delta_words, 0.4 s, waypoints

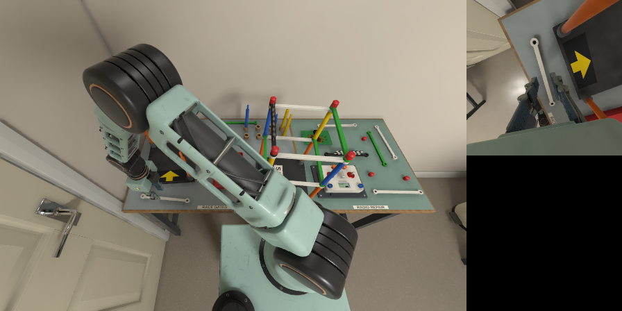R -312 735 291, 0 100 0, 10 0 99, 32. Base. Head 0 57. Camera 808, 0 84 54, 100 0 0

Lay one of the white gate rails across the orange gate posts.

R right 9 down 29 near 3 tipaway 0 B500500500 E500500
